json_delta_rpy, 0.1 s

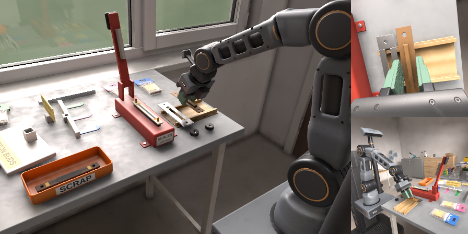R 507 48 63, 48 1 -88, 2 -100 0, 25. Camera -149 563 504, 69 -50 -53, -56 -83 5

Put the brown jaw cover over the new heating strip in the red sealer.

{"arm": {"position": {"x": -0.8, "y": 23.2, "z": 9.3}, "grip": 0.00}}
